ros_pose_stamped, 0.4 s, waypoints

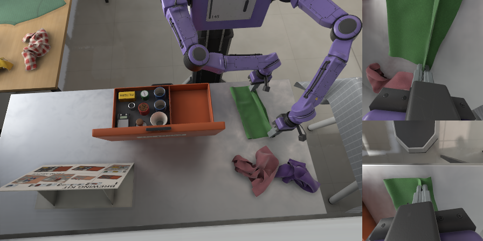R 326 143 24, 2 -12 -99, -16 98 -12, 2. L 583 188 25, 11 -33 -94, -15 93 -35, 6. Base. Camera 958 -258 1111, -40 2 -92, 7 100 -1
right_pose: {position: {x: 0.3263, y: 0.1429, z: 0.0245}, orientation: {x: -0.080, y: 0.995, z: -0.060, w: 0.004}}
right_gripper: {position: 0.0025}
left_pose: {position: {x: 0.5835, y: 0.1876, z: 0.0254}, orientation: {x: -0.084, y: 0.980, z: -0.174, w: 0.042}}
left_gripper: {position: 0.0062}
base: {forward: 0.0000, left: 0.0000, turn_left: 0.000}

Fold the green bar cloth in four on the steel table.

right_pose: {position: {x: 0.3277, y: 0.1372, z: 0.0314}, orientation: {x: -0.080, y: 0.995, z: -0.055, w: 0.004}}
right_gripper: {position: 0.0000}
left_pose: {position: {x: 0.5847, y: 0.1810, z: 0.0324}, orientation: {x: -0.083, y: 0.981, z: -0.167, w: 0.046}}
left_gripper: {position: 0.0035}
